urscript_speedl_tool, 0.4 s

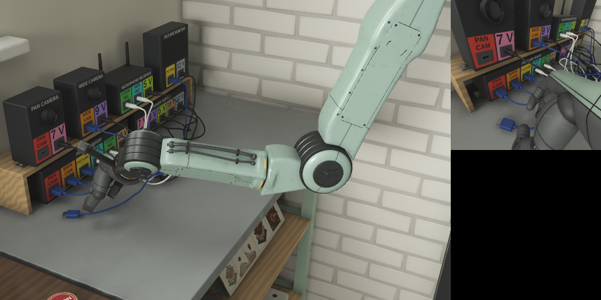R -283 663 1030, -54 84 -1, -2 0 100, 17, tips 22 31 128, 23 81 131, 7 52 90, -13 48 80. Base. Camera 707, 1 46 89, 100 -2 0

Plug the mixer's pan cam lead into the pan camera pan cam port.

speedl(in_tool([0.024, 0.000, 0.084, 0.00, 0.00, 0.00]), a=5)
rq_move(218)
set_thumb([0.000, 0.000, 0.000])
set_index([0.000, 0.000, 0.000])
set_middle([0.000, 0.000, 0.000])
set_ring([0.000, 0.000, 0.000])
set_base([0.000, 0.000, 0.000])
